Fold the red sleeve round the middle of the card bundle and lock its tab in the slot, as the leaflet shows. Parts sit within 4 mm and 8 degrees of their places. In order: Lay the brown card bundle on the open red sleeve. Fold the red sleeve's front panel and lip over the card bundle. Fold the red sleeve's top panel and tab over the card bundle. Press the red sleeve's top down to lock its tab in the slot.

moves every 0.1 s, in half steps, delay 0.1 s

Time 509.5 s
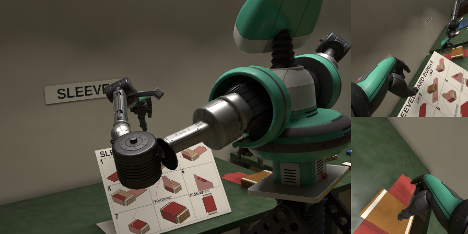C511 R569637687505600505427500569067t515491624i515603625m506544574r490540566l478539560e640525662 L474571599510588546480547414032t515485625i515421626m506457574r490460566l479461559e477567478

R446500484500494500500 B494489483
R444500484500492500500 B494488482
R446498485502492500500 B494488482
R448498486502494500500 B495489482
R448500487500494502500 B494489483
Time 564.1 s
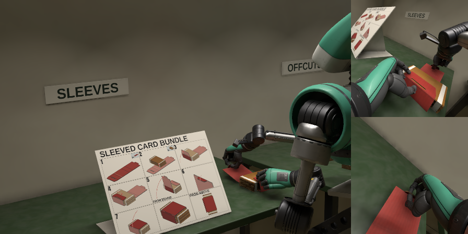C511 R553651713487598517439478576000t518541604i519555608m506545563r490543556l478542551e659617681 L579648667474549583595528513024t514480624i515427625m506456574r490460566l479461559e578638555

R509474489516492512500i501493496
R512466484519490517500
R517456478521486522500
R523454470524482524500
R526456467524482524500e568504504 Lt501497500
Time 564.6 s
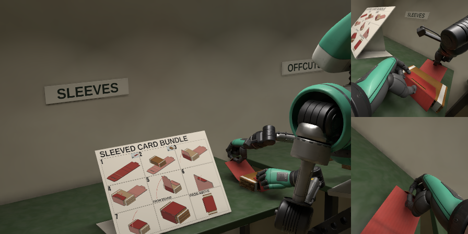C511 R555642710472591531437458566000t518540605i519555608m506545563r490543556l478542551e669620682 L579648667474549583595528513023t514480624i515427625m506456574r490460566l479461559e578638555

R527464465523480526500e569504503
R527470465522480527500e568504497
R526476467520480526500
R523482470517480523500
R515492481509486515500
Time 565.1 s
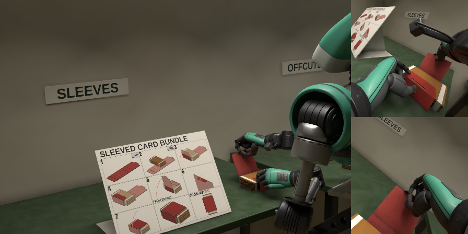C511 R561631701447574541441433544000t519540605i519555608m506545563r490543556l478542551e685621681 L579648667474549583595528513023t514480624i515427625m506456574r490460566l479461559e578638555

R505498494504494505500 Lt502497500
Li498514498
hold
Rt500503499i501495497
Rt500501500i500498499
Rt500499500i500501500 Lt502497499
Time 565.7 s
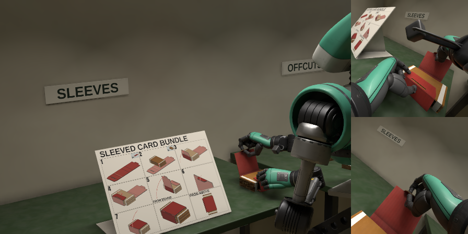C511 R562630698440569541443427538000t519540605i519555608m506545563r490543556l478542551e690621680 L579648666474549583595529513023t514480625i515427626m506456574r490460566l479461559e578638555

R499502502t500498500
Rt500497500i500502500 Li498513497
Rt500497500i500502499 Lt502497500
Rt499494501i499506499m500499503r500499502l500499501
Rt499491502i499508500m500499506r500497503l501497503
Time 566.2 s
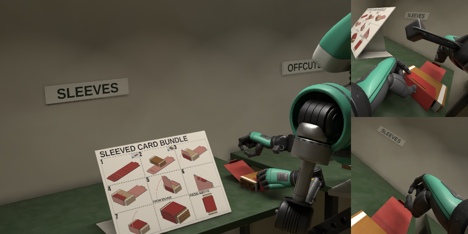C511 R562630698440569541443427538000t519537605i519558608m506545563r490543556l478542551e690621680 L579648666474549583595529513023t515479624i515427626m506456574r490460566l479461559e578638555

Ri499507500r500498506l500498505
Rt499495501i499504500m500500506r500499504
Rm500500506l500500502
Rr500501504l501500502 Lt502498500
R500500503t499497500i499502500m500500503
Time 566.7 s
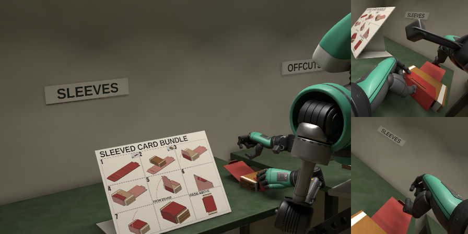C511 R562630698440569541443427538011t518528607i518566608m506544571r490541561l478539556e690621680 L579648666474549583595529513022t515479624i515427626m506456574r490460566l479461559e578638555

R507488498t499492500i499508500
R512476494498498499500t498487503i498513501r500500502l500500502 Li498513497
R501472511496494489500t497485509i498516509r500499501
R483476532492490478500t498485514i499513514r500499501l500500502
R468484548488486473500 Li498513496
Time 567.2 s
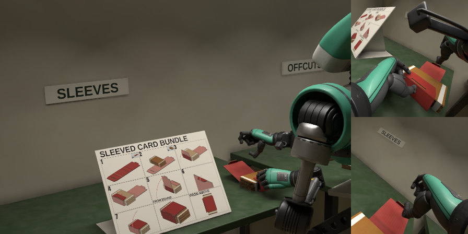C511 R564626698441571539440429537030t516516610i515579611m506544574r490541565l478539558e691619683 L579648666474549583595529513022t515479624i515427626m506456574r490460566l479461559e578638555

R461490551486484472500i500504506
R458498551486484469500t500498502i500502502
R455506549486484469500t501499501 Lt502499500
R455514546486484469500 Li498514497
R454520543485484471500
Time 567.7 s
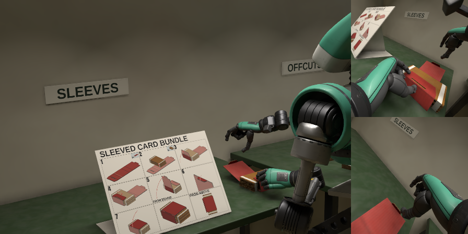C511 R555625709457587525420451535045t515506622i515589623m506544574r490540566l478539559e680604695 L579648667475549583595528512023t515479624i515426625m506456574r490460566l479461559e578638554

R455528539486484472500
R456536537486486472500e430458506
R463542532488486470500
R468546526488486470500 Li498515498
R477550517486486472500t499500500
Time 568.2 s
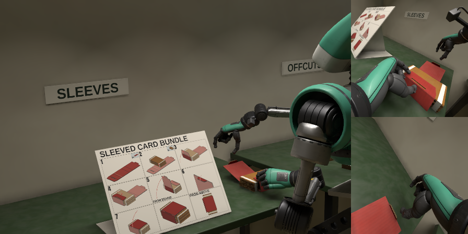C511 R546632719479597510407477528046t515505622i515589623m506544574r490540566l478539559e662593698 L579648667475549583595528512023t515479624i515427625m506456574r490460566l479461559e578638554

R483554512488486476500
R494562505494492485500
R501570498498496493500
R504552498
hold
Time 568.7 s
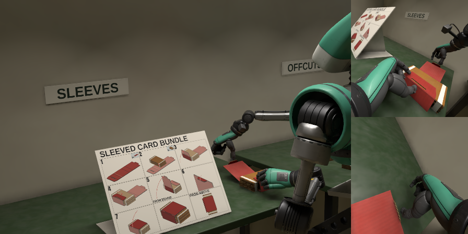C511 R543646720496600501402496520046t515505622i515589623m506544574r490540566l478539559e650593693 L579648666474549583595529513023t515480624i515428626m506456574r490460566l479461559e578638555

R499506502t500499500 Li498513497
hold
Lt501499500
hold
R501502498t500498500 L500522503
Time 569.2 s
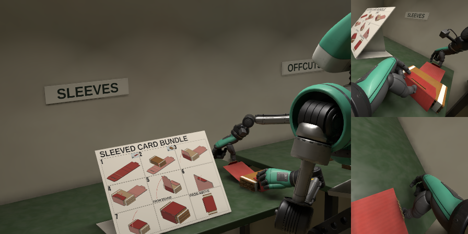C511 R544649720496600502402496520045t513506622i515589623m506544574r490540566l478539559e650594692 L579648666474549583595529513023t515479624i515427626m506456574r490460566l479461559e578638555

R507502491500500497500 L502516501495498494500
R512496481498498496500 L504512501495494494500
R514478475499498494500 L507512501496486495500
R513462467498496496500t505495499 L510512500496478495500t503498500
R513454460498494496500e518480516 L510514500498474496500i499508498
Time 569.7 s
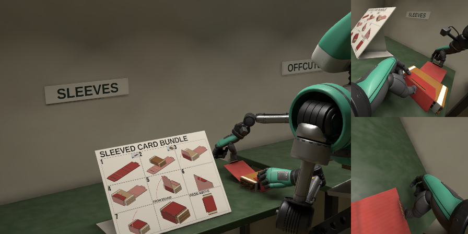C511 R545647717498600501402498519042t509509622i515589623m506544574r490540566l478539559e652594694 L579647666472550582595528516022t514480624i514431625m506457574r490460566l479461559e580638556

R514458453498492493500t508494499 L510514500498474496500
R515464448499490489500t508495500 L507514501498476496500i498504499
R517472445498492486500t507497500 L506516499498480496500t504499500i498503499
R522476442498494483500t506499500 L502516501497490498500t505499501i498501500
R526476440496496482500t503502500 L499516502497500498500i498500500
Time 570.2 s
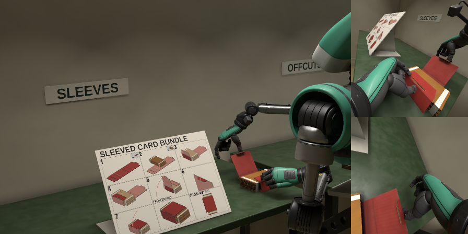C511 R550636706506600500401506511047t513504621i515589623m506544574r490540566l478539559e654589697 L581647666457550576590527534019t514479624i515434624m506457574r490460566l479461559e589640562

R524480443498500483500t502503500 Li497499500
R523486447498502486500t500503500 L496516502t502500500i497498500
R529492449498504486500t500503499 Lt499501500i497496501
R531496456499504489500t499503499e511492506 Li497496501
R520498475t498502499 Lt498501499i498496501
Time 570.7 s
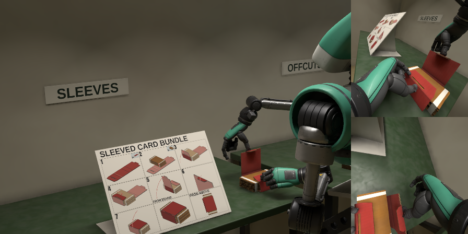C511 R557631691519598499402519511042t514509621i515589623m506544574r490540566l478539559e655587698 L581647666457550576590527533020t518478625i515432624m506456574r490460566l479461559e589640562

Rt498501499 Li497495501
Rt499499500 Li497495501
Lt499500500i497494501
Rt498499501 Li497493501
hold
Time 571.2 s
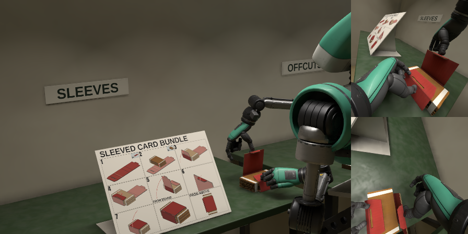C511 R560631688521598498403521512040t511511620i515589623m506544574r490540566l478539559e656586698 L582647666457550576590527533021t516479624i515431625m506456574r490460566l479461559e590640562

R497504500t499499500 Li497492501
hold
Rt501498500 Li497492501
Rt501499500 Li497491501
Li496491501
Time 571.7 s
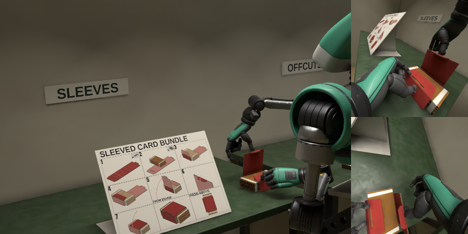C511 R560631688521598498403521512040t509511620i515589623m506544574r490540566l478539559e656586698 L582648666457550576590527533021t515479624i515430625m506456574r490460566l479461559e590640562

Rt501499500 Li496491501
Li496491501
hold
Li496492500
hold
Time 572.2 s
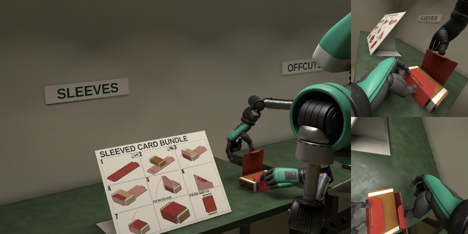C511 R560631688521598498403521512040t510511620i515589623m506544574r490540566l478539559e656586698 L582648666457550576590527533023t515479624i515426626m506456574r490460566l479461559e590640562

R502502491
R507504475500504500500
R514508465500508500500 Li496494500
R521512466498512499500 Li496495500
R525518471498514499500t502499500 Li497501499
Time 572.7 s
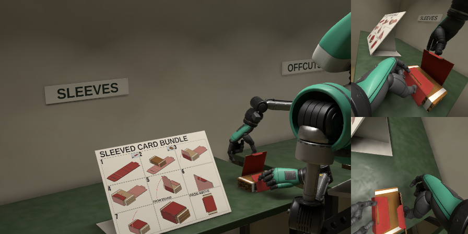C511 R562632683521598498403521515040t509511620i515589623m506544574r490540566l478539559e657587698 L582648666457550575590527533026t515479624i515421626m506456574r490460566l479461559e590640562

R522520474500514500500t503499500 Li497502499
R519522479502514501500 Li497503499
R514522485501512506500t503498500 Li497504500
R509518492501508506500 Li497506500
Rt503497501 Li498507500
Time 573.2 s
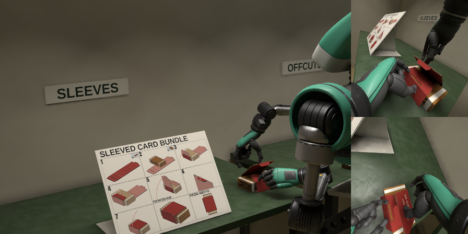C511 R567636677518598495405519526039t510512619i515589623m506544574r490540566l478539559e662590699 L581648666458550576590527533026t515480624i515421626m506456574r490460566l479461559e589640562

L497512500i498507499
Li498508499
R500502500t502498500 Li498509499
Rt502498500 Li498510499
R500504503500502500500
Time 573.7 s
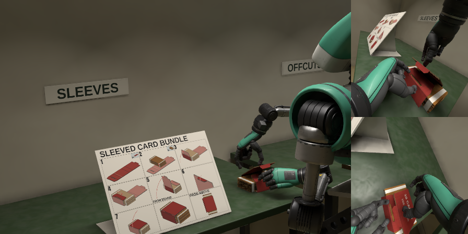C511 R567637677518598496405518526040t512511620i515589623m506544574r490540566l478539559e663591699 L581648666457550575590527533026t515480624i515422626m506456574r490460566l479461559e589640562

R500508503500504500500t501498500 Li498511499
R499510504502506501500 Li499512498
R499512504502506504500 Li499513498
R501514506502508507500t499500500
R501514506502508507500t498501500 Li499513498
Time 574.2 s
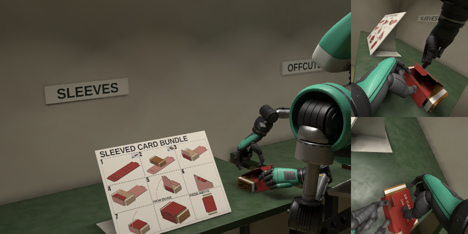C511 R567639677516599496406517530042t513509620i515589623m506544574r490540566l478539559e663592699 L581648666457550575590527533025t515480624i515424626m506456574r490460566l479461559e589640562

R501512506502508507500t499502500 L503514500i499514498
R498510506502506507500t499502500 L504514498
R498510506502506507500 L506512495t500498500i499515497
R501510506502506507500 L508512493t500499500i499516497
R501508506501506506500 L508514493
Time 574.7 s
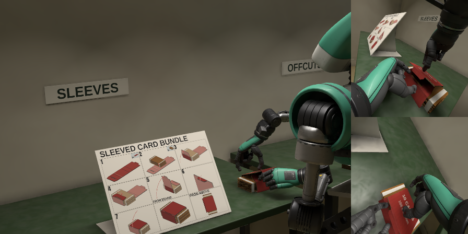C511 R567641678510599497407510536040t511511620i515589623m506544574r490540566l478539559e666594698 L581648665457550575590528533024t515479624i515424626m506456574r490460566l479461559e589640562

R500506503502506504500 L506514495t500501500i500516497
R499504504 L506514495i500517497
hold
Li499517496
hold
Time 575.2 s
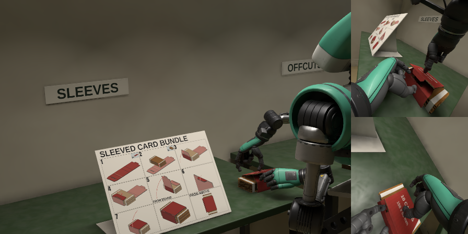C511 R567642679508600498408508539040t511511620i515589623m506544574r490540566l478539559e667595698 L581647664457549575590528534024t515480624i515425626m506456574r490460566l479461559e589640561

hold
L506516502i500517496
hold
R499504502
R499506502 L507516501i500517496
R498508503e500496503 L508516499
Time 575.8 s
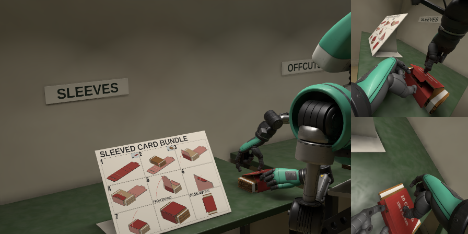C511 R567642679508600498408508539040t511511620i515589623m506544574r490540566l478539559e667595698 L581647664456549575590528534024t515480624i515426625m506456574r490460566l479461559e589640561

R499508504 L510516497
R499508504 L510516497i500518496
R500508503 L511516496
R500508503 L511516496
hold
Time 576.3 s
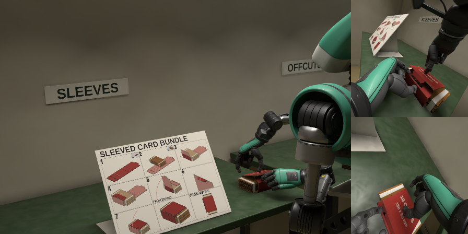C511 R567643679508600498408508539040t512511620i515589623m506544574r490540566l478539559e667594698 L582647662456549575590528534023t515480624i515426625m506456574r490460566l479461559e590640560

hold
Li501518496
hold
Rt500499500
R499506504
R499510504
R499512504 Li501518496
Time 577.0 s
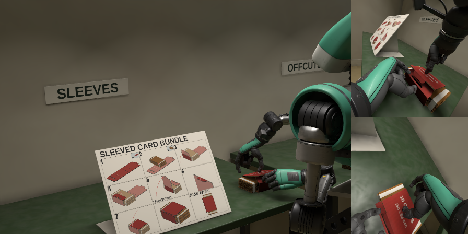C511 R567644679508600498408508540041t512510620i515589623m506544574r490540566l478539559e667594698 L583647662456549575590528534023t515480624i514427625m506456574r490460566l479461559e590640559

R498512503t499501501
R498510503
R499510504
Rt500501500
Rt501500500
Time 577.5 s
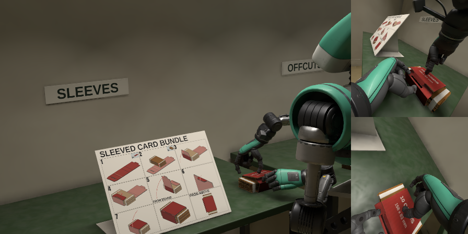C511 R567644679508600498408508539041t512510621i515589623m506544574r490540566l478539559e666595698 L583648661456550575590528534023t515480624i514427625m506456574r490460566l479461559e590640559

Rt500499500
hold
Li502518497
L501514508
hold
L500514510
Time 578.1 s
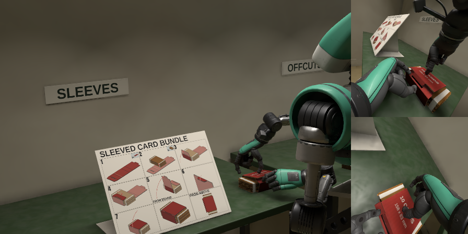C511 R566645680508600498408508539042t512509620i515589623m506544574r490540566l478539559e666595698 L583648661456550575590528534023t515480624i516428626m506457574r490460566l479461559e590640559

Rt500501500
L503514510
R500506503 Li500516496
R499508502
hold
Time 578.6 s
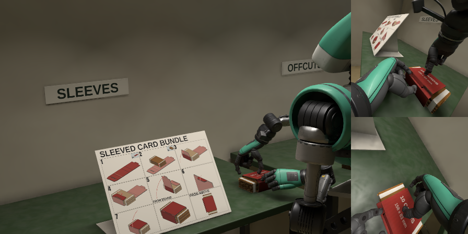C511 R567645680508600498408508539041t512510620i515589623m506544574r490540566l478539559e667595698 L582648662456550575590528534023t515480624i516428626m506457574r490460566l479461559e590640560

hold
Li500516496
Rt501500500
Li499515496
hold
R499504504 L504514505
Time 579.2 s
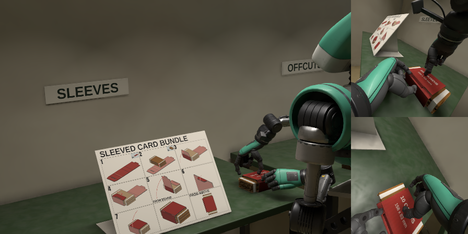C511 R567646680508600498408508539041t511510620i515589623m506544574r490540566l478539559e667595698 L582648662456549575590528534023t515480624i515428626m506456574r490460566l479461559e590640560

R498504506 L502514507
R497504508t501500501 L501516508i500514496
R495502509 L501516508
L503516510
R497502508 Li500513497
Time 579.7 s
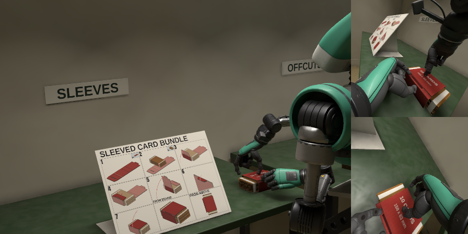C511 R566646680508600498408508539042t512509621i515589623m506544574r490540566l478539559e667595698 L582647663456549575590528534022t515480624i515429625m506456574r490460566l479461559e590640560

Rt500499500
L504516505
Li500513498
R499502502
Li500512498
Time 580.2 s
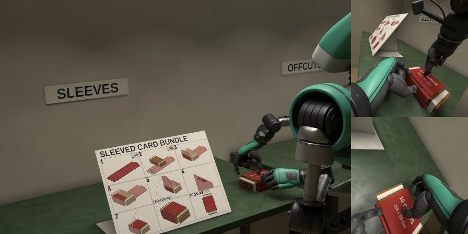C511 R566646681508600498408508539043t512508621i515589623m506544574r490540566l478539559e666595698 L582647663456549575590528534023t515480624i515428625m506456574r490460566l479461559e590640560

R498502503 L504516505
R498502506 L502516507
R498500506 L501516508i500512498
R498500506 L501516508
Rt500499500
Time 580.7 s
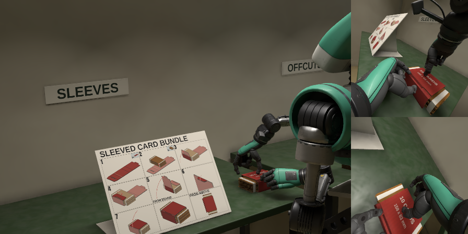C511 R566646681508600498408508539043t512508621i515589623m506544574r490540566l478539559e666595698 L582648664456549575590528534023t515480624i515428625m506456574r490460566l479461559e590640561

Rt502497501 L502514504i499512498
Rt503497501
hold
Rt501499500
hold
Li499511498
R502500501
hold
